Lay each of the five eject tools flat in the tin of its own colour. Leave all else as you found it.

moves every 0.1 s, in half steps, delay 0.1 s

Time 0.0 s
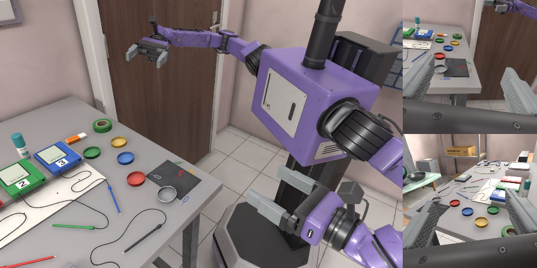C536 R456576457481507402402488518094e535587558 L536589339431507572572505569094e651606326

hold
L498498500
L492488503502500504500
L482470507507500512500e489494487
L469448512511500519500e482488477
L455426515516498525500e471480466
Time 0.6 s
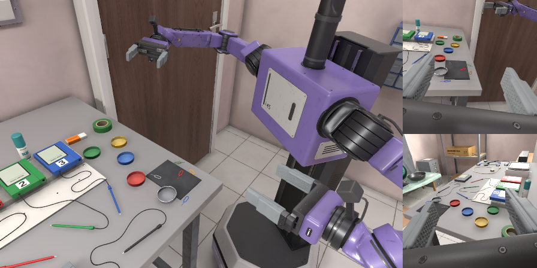C536 R457576457481507402402488518094e535587558 L535587339431505572572506569094e650606325

L443408516522496528500e461474457
L431396517526492530500e452470451
L417392516530486528500e440464446
L403396515532480522500e436458444
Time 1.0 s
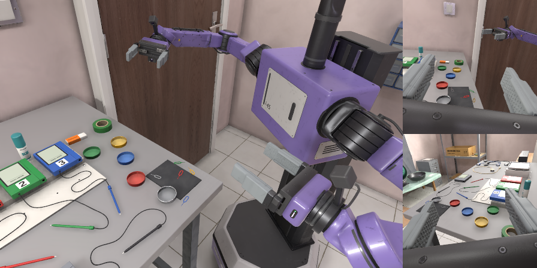C536 R457576457481507402402488518094e535587558 L526573342431487571570509571094e644602318

L391412516531474512500e426450445
L379434519528470500500e416444448
L371466525521466484500e408438452
L368504534510464469500e405432459
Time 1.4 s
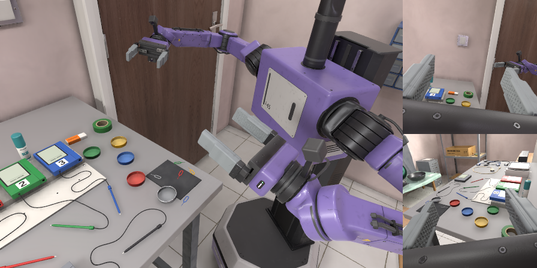C536 R456576457481507402402488518094e535587558 L512559344426470560562504578094e632594309

L375544547499466456500
L388580560488472445500
L411610573477478435500e405426485
L440632579467486430500e407428495
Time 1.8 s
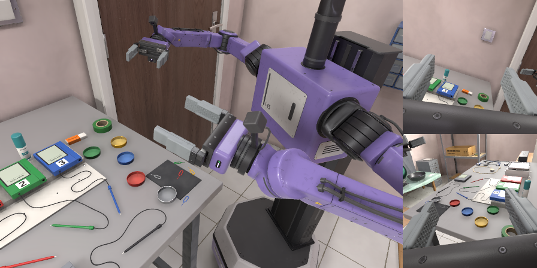C536 R456576457481507402402488518094e535587558 L488561352411484543544490589094e616582303

L470648582458494425500e412432502
L498648580457502427500e418436508
L521638573457508431500e427440513
L537622562461512437500e437448515
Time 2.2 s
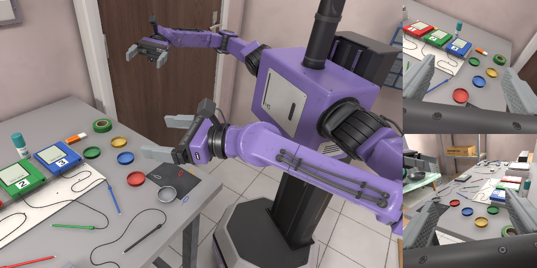C536 R456576457481507402402488518094e535587558 L480583364411528536535492593094e601571302

L544600549466514446500
L543576535473512458500
L534554524482510469500
L521532513489506481500
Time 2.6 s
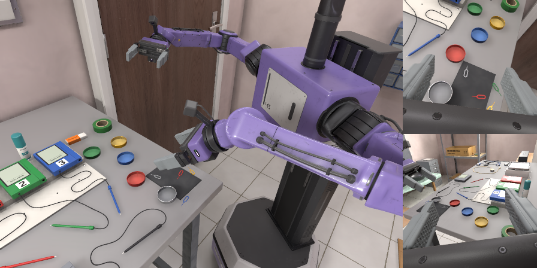C536 R456576457481507402402488518094e535587558 L486601373428561532540499592094e592563305

L510514505
L504504502
hold
hold
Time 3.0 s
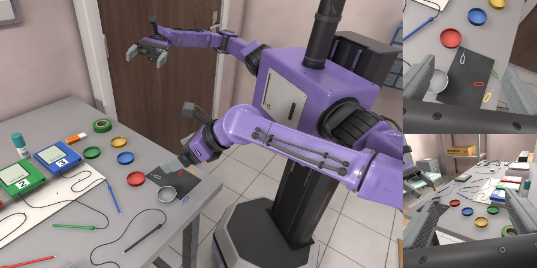C536 R456576457481507402402488518094e535587558 L488605375434568531542500591094e590561306

L478514508500500500460
L455530515500500502460
L433560523502500502460
L428580525502498504474
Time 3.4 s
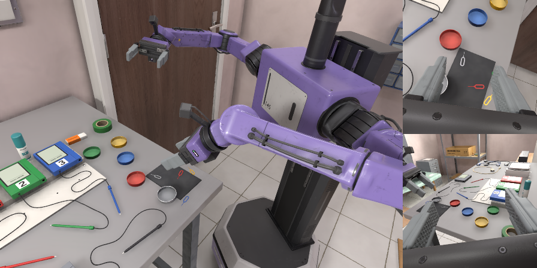C536 R457576457481507402402488518094e535587558 L487606375434569531542500591064e587560306

L439584520
L459572515
L478546508
hold
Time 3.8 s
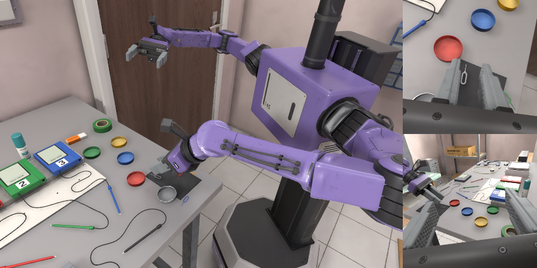C536 R456576457481507402402488518094e535587558 L475620379433568531542500591028e574561310

hold
hold
hold
L500500500500500500493
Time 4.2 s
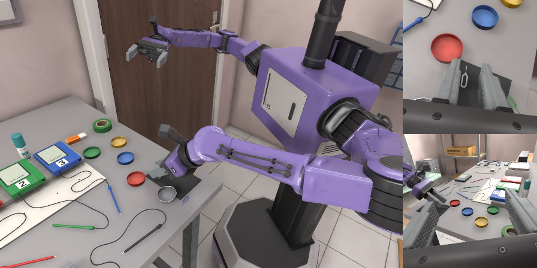C536 R456576457481507402402488518094e535587558 L474623380433567531541500591028e572563310

L502504500
L502508498500502502500
L502512498500504502500
L500514498
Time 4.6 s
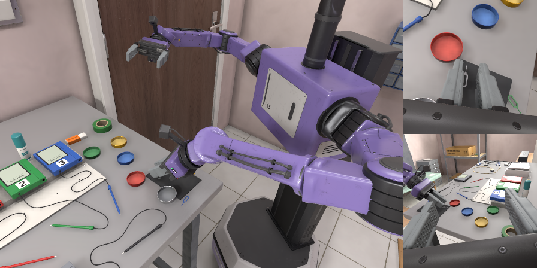C536 R456576457481507402402488518094e535587558 L474624380432567531542500591021e572563310

L500516500
L500516500
L500512500
L500500500
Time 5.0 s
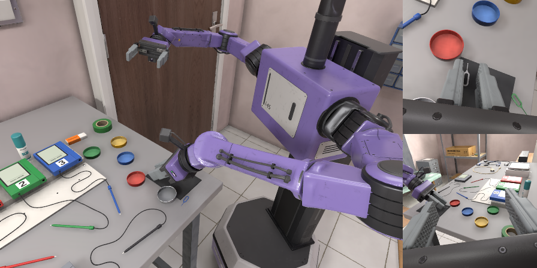C536 R457576457481507402402488518094e535587558 L474625380432566532543500590021e572564310

hold
hold
hold
hold
hold
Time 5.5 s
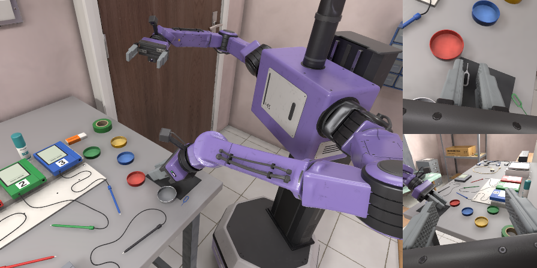C536 R456576457481507402402488518094e535587558 L474625380432566532543500590021e572564310

L500500500500500500487
hold
hold
hold
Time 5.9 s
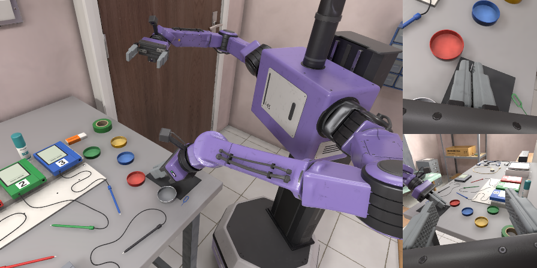C536 R456576457481507402402488518094e535587558 L474625380433567532543500590006e572564310

hold
hold
L500498500
L500496500
hold
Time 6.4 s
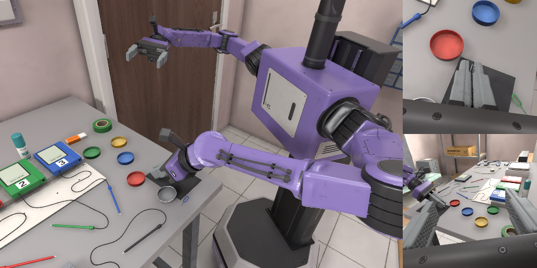C536 R456576457481507402402488518094e535587558 L474625380433567532543500590006e572564310

hold
hold
L500500500500500500494
hold
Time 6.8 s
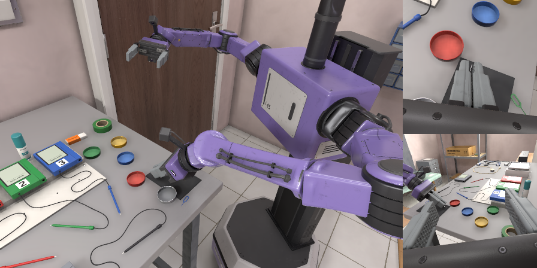C536 R456576457481507402402488518094e535587558 L474625380433567532543500590006e572564310

hold
hold
L500498500
L500490500
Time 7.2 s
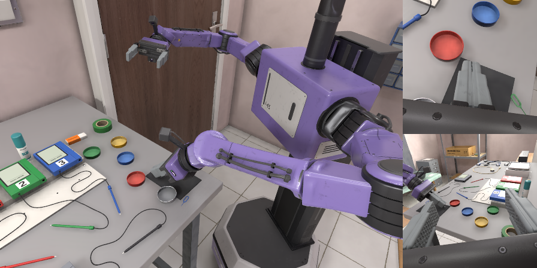C536 R456576457481507402402488518094e535587558 L474625380433567532543500590000e572564310

L502480498502498500500
L505476490506488498500
L512476477510476495500
L517480463516466493500
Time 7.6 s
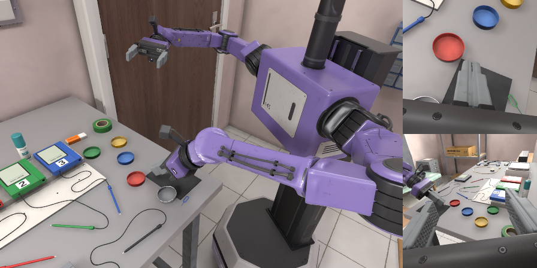C536 R456576457481507402402488518094e535587558 L475622379432566531540498592000e573563310

L523484452517460491500
L526488446519458491500
L528492444519456491500
L528498446519456491500
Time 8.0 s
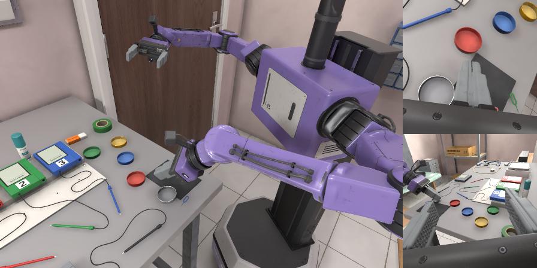C536 R456576457481507402402488518094e535587558 L478619371429567522518487597000e580564307

L527502452519458491500
L521506458518464493500
L516508469514468493500
L511506479
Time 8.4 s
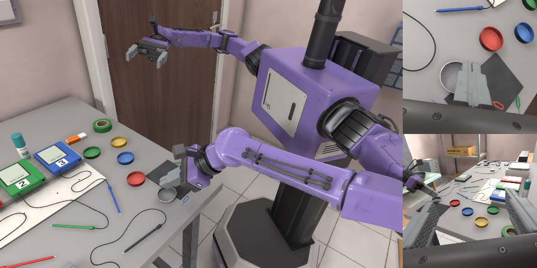C536 R456576457481507402402488518094e535587558 L483620363428569513495476597000e586566305

L505504490504488498500
hold
hold
hold
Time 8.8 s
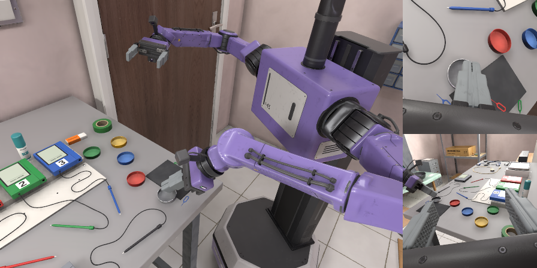C536 R456576457481507402402488518094e535587558 L484620361428569510487474596000e587567304

hold
L498510502500502500500
L496520504
L496522502
L498518502
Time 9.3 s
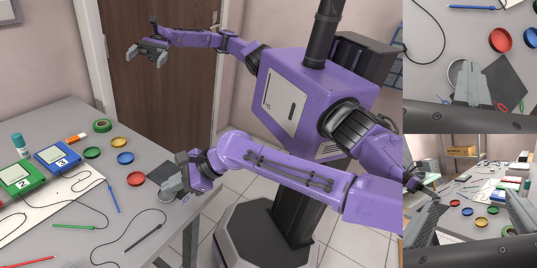C536 R457576457481507402402488518094e535587558 L483622362429569510488474596000e587567304

L498510500
L500506500500500500510
L500504500
hold
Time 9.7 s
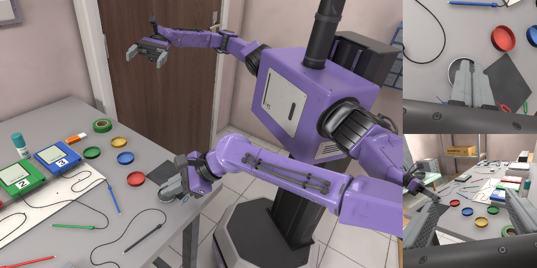C536 R456576457481507402402488518094e535587558 L483624362429569510488474596005e586568304

hold
hold
hold
L500488500
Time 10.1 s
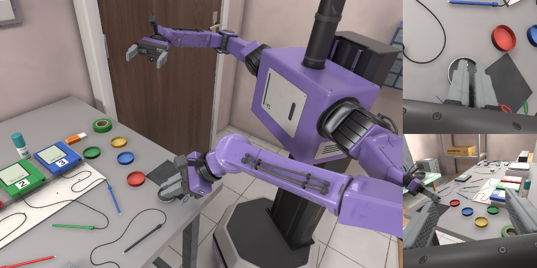C536 R456576457481507402402488518094e535587558 L483624362429569510488474596010e586568304

L500476500500498500500
L502472506498484498500
L505478514494470494518
L510486521491458493500
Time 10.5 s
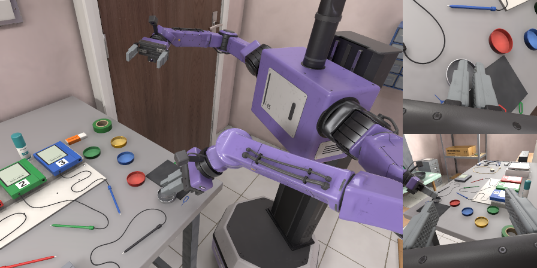C536 R457576457481507402402488518094e535587558 L483621362429570507484474595010e586567305

L510490527489454493500
L512492531489450493500
L514494533489450493500
L514496533489450493500
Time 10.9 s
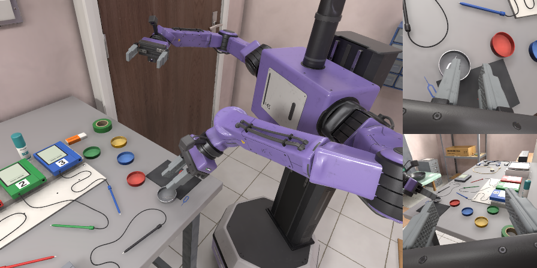C536 R456576457481507402402488518094e535587558 L485620367433573485458480589028e575559311

L515498535489452493500
L515500535489452493500
L515502535489452493500
L515504535489452493500
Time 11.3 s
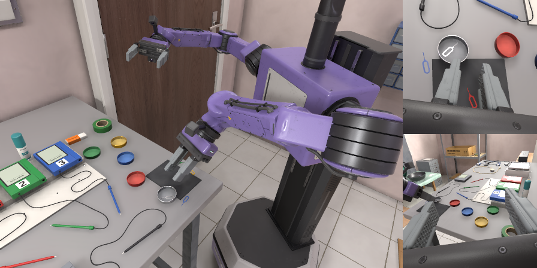C536 R456576457481507402402488518094e535587558 L487619372444574463434487574028e560550323

L515506535489452493500
L514510531489450493500
L512514527489450493500
L509516517489452493500
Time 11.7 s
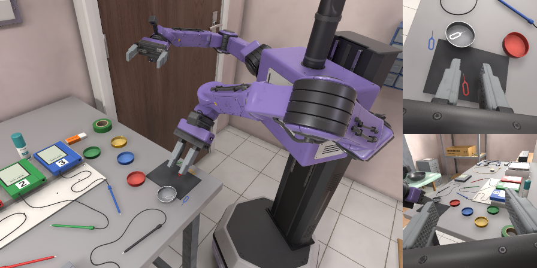C536 R456576457481507402402488518094e535587558 L489621378460573445416494554028e549546339

L507516510491454493500
L504510504494468494500
hold
hold
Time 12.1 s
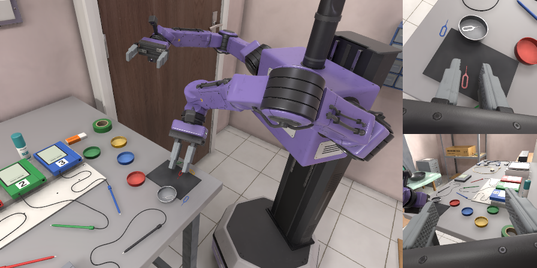C536 R456576457481507402402488518094e535587558 L490623380477572434405500533028e542547350

hold
hold
hold
L498508502500500500493
L498514502
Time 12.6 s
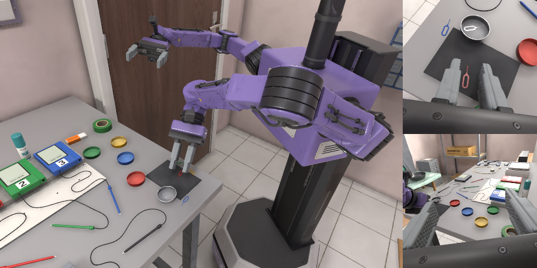C536 R456576457481507402402488518094e535587558 L491623380478571434405500531028e542548351

L498516502498500500500
L500512502
hold
hold
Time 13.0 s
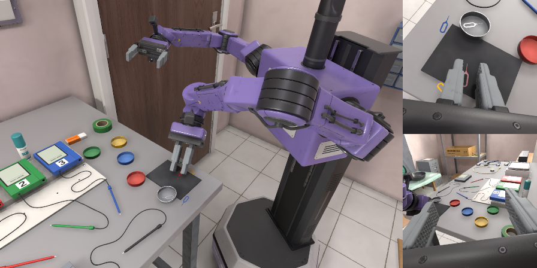C536 R456576457481507402402488518094e535587558 L490625380478571433405500531021e541549352

hold
L500500500500500500487
hold
hold
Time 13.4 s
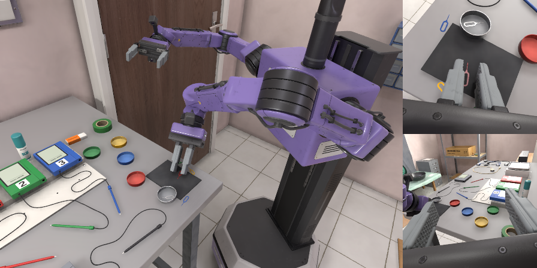C536 R456576457481507402402488518094e535587558 L490626380478571433405500531007e540549352

hold
hold
hold
L500500498500500500494
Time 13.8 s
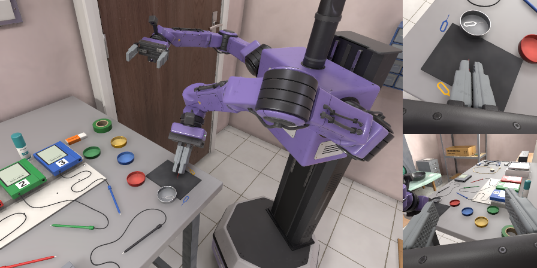C536 R456576457481507402402488518094e535587558 L490626380478571433405500531006e540549352

hold
hold
hold
L500494500
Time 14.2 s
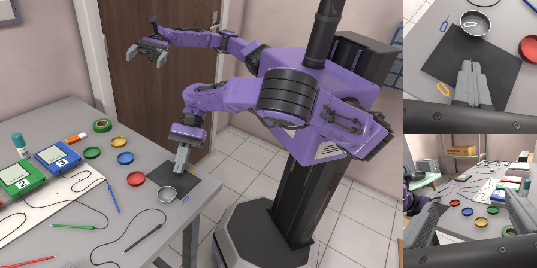C536 R456576457481507402402488518094e535587558 L490626380478571433405500531000e541549352

L500486500
L492476499502506502500
L476470496502518506500
L455470493505530512500
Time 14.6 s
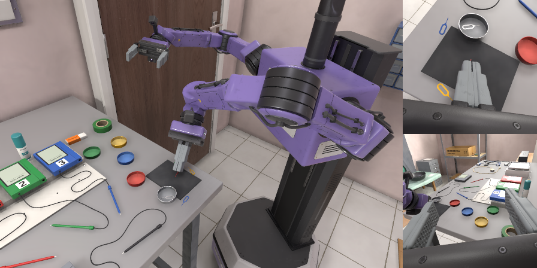C536 R456576457481507402402488518094e535587558 L489623380477571434406500533000e541548352

L435474491505540514500
L421480488505546516500
L415488486505548518500
L417496486505546518500
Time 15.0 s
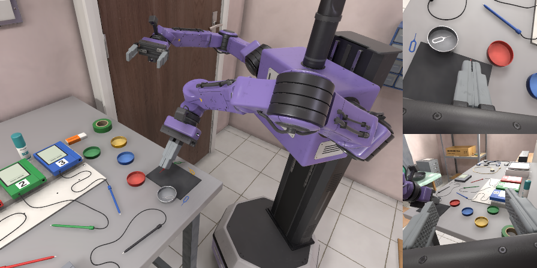C536 R456576457481507402402488518094e535587558 L479619378457570443416492553000e544547346

L421502488505546518500
L431508491505544516500
L447514494505540514500
L466514496505530512500
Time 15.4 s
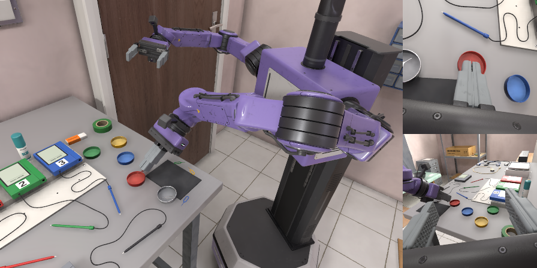C536 R456576457481507402402488518094e535587558 L466619376438567458433483572000e546552337

L484512499503518508500
hold
L498502500
hold
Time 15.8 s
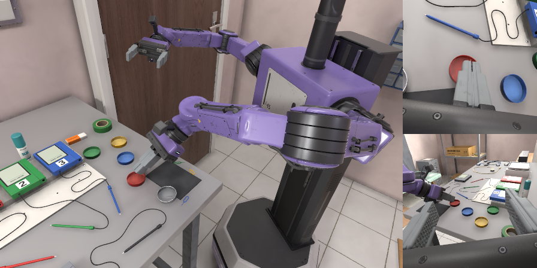C536 R456576457481507402402488518094e535587558 L463621376432565466441479578000e548555332

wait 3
L496506496500502500500
L492514495
L492518495
L496518496
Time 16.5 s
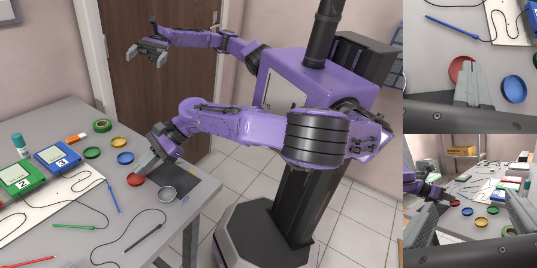C536 R456576457481507402402488518094e535587558 L462622375432565466442479579000e548556332

L498514498
L500510500500500502510
hold
hold
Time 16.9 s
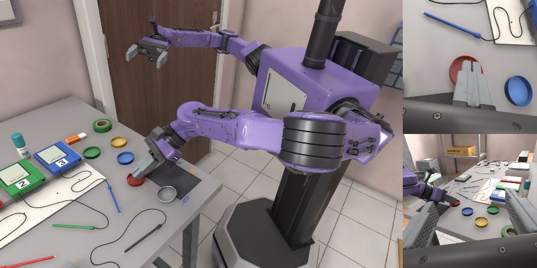C536 R456576457481507402402488518094e535587558 L462625375431564467442479579010e547557332

L500500500500500500500
hold
hold
hold
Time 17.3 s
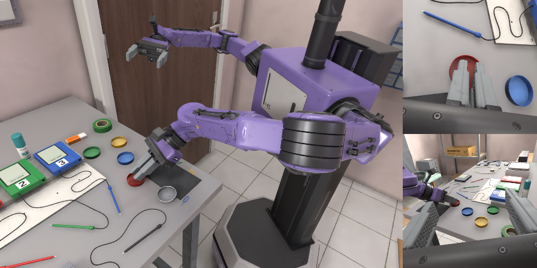C536 R456576457481507402402488518094e535587558 L462625375431564467442479579010e547558332

hold
L502488500
L504476502
L523466512498494496500
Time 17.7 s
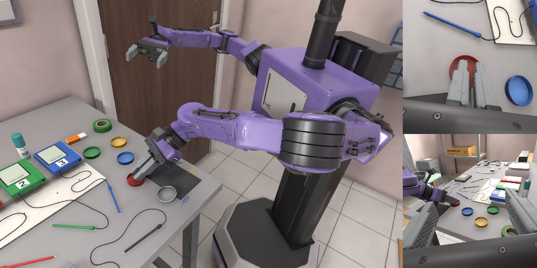C536 R456576457481507402402488518094e535587558 L462625375431564467442479579010e547557332

L544466527493488490517
L569474545491482485500
L588484556489476481500
L599496563486474479500
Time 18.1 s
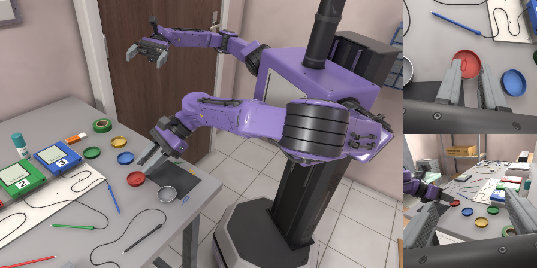C536 R456576457481507402402488518094e535587558 L468619379435566462438483576027e547552336

L601508561486474479500
L582522548489478483500
L556530532491482487500
L531526516
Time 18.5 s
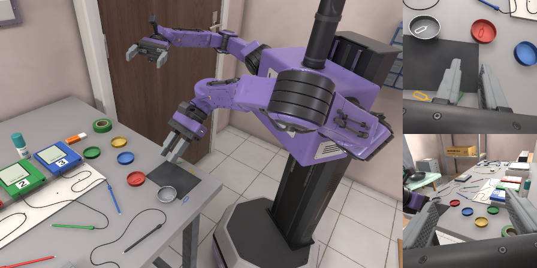C536 R456576457481507402402488518094e535587558 L483620389449569449426496568027e544547348

hold
hold
hold
hold
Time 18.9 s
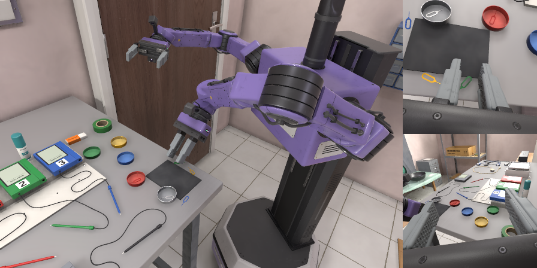C536 R456576457481507402402488518094e535587558 L487623391454570445423500564027e542547352

hold
L500502500500498500493
L498506500
L498510500498496498500
L498514502498494498500
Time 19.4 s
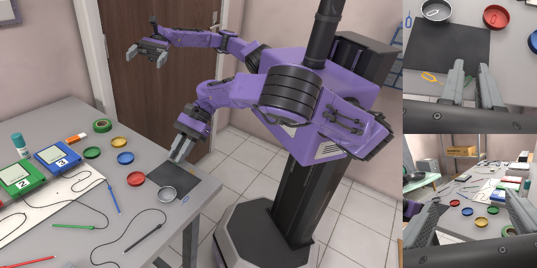C536 R456576457481507402402488518094e535587558 L487624391454570445423500563020e541547352

L498514502
L500514502
L500512500
hold
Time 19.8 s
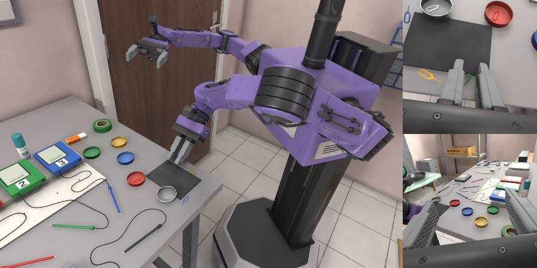C536 R456576457481507402402488518094e535587558 L486626391456569443421501561020e540549354

L500506498
L500500500
hold
hold
hold
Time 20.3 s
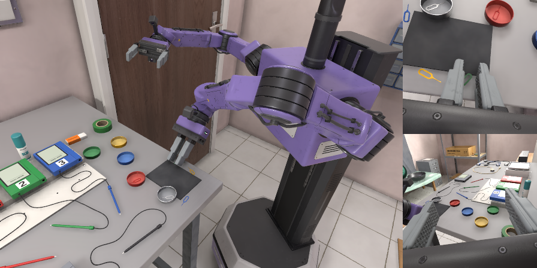C536 R456576457481507402402488518094e535587558 L486626391456569443421501561020e540549354

hold
hold
L500500498500500500488
hold
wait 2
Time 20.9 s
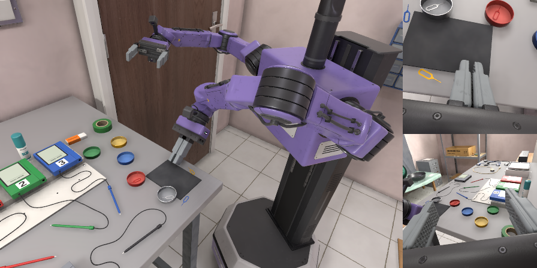C536 R456576457481507402402488518094e535587558 L486626391456569443421501561006e540549354

hold
hold
L500500500502500500494
hold
